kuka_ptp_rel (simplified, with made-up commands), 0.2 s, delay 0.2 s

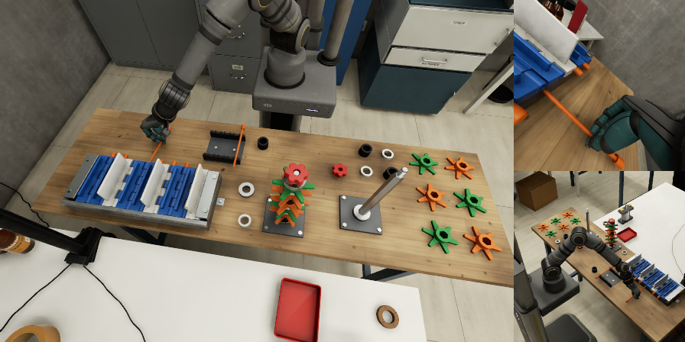R joints 22 36 -22 104 -40 23 94, 386 -371 18, 8 1 -100, -9 -100 -2, 0, tips 11 23 105, 17 36 100, 4 37 98. Torso joints 495. Base. Camera 818 16 652, -50 -8 -86, -15 99 0

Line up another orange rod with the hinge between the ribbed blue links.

PTP_REL {A1 0.35, A2 -0.98, A3 -0.16, A4 1.39, A5 -1.03, A6 -0.60, A7 0.42}
GRIP(0.0)
